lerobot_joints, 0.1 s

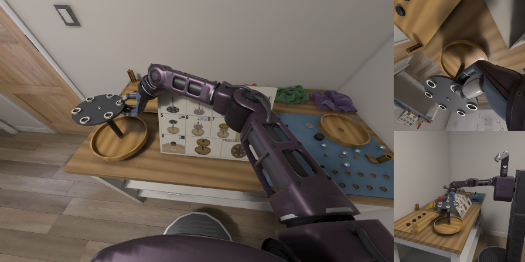R joints 87 -9 -85 62 114 -51 142, 474 319 208, -15 99 -5, 0 -5 -100, 1, tips 14 36 102, 17 49 104, 3 49 104, -10 49 102, -23 50 92. Torso joints 648. Base. Head 6 52. Camera 127 8 522, 62 6 -79, 10 -100 0
{"j1.pos": 86.9, "j2.pos": -8.6, "j3.pos": -85.1, "j4.pos": 61.7, "j5.pos": 113.7, "j6.pos": -50.6, "j7.pos": 141.6, "grip.pos": 1, "thumb_x.pos": 14.2, "thumb_y.pos": 35.8, "thumb_z.pos": 101.9, "index_x.pos": 16.8, "index_y.pos": 48.9, "index_z.pos": 103.7, "middle_x.pos": 3.4, "middle_y.pos": 49.0, "middle_z.pos": 104.3, "ring_x.pos": -10.3, "ring_y.pos": 49.5, "ring_z.pos": 101.5, "little_x.pos": -23.5, "little_y.pos": 49.6, "little_z.pos": 91.7, "t1.pos": 647.7, "forward.pos": 0.0, "left.pos": 0.0, "turn_left.pos": 0.0, "pan.pos": 5.6, "tilt.pos": 51.7}

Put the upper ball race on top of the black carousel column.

{"j1.pos": 86.0, "j2.pos": -8.3, "j3.pos": -85.3, "j4.pos": 62.1, "j5.pos": 113.4, "j6.pos": -49.9, "j7.pos": 141.4, "grip.pos": 0, "thumb_x.pos": 17.7, "thumb_y.pos": 57.8, "thumb_z.pos": 89.9, "index_x.pos": 16.6, "index_y.pos": 34.0, "index_z.pos": 97.9, "middle_x.pos": 3.7, "middle_y.pos": 42.3, "middle_z.pos": 101.8, "ring_x.pos": -10.7, "ring_y.pos": 47.8, "ring_z.pos": 100.8, "little_x.pos": -23.4, "little_y.pos": 48.9, "little_z.pos": 91.6, "t1.pos": 647.8, "forward.pos": 0.0, "left.pos": 0.0, "turn_left.pos": 0.0, "pan.pos": 5.6, "tilt.pos": 51.7}
